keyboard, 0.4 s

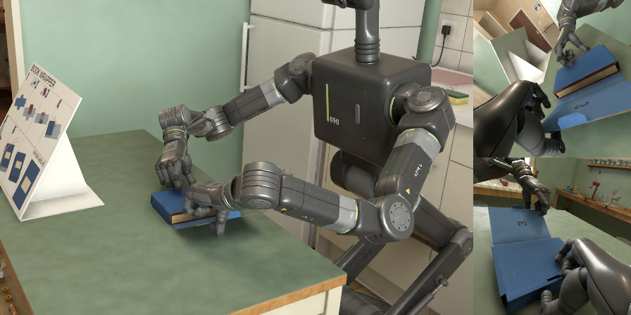R -90 567 1249, 35 86 -38, -29 -28 -91, 34, tips 16 13 109, 15 79 110, 7 44 74, -10 40 66, -22 39 60. L -43 542 1043, -25 94 25, 65 35 -67, 20, tips 17 -23 107, 17 -72 108, 6 -43 74, -10 -40 66, -21 -39 60. Base. Camera 589, 2 35 94, 100 -5 0

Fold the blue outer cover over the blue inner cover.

R> x1 thumb 1 1 0 index 0 1 1 L> a16 r46 w32 k2 e2 l2 x1 thumb -1 4 -1 index 0 7 0
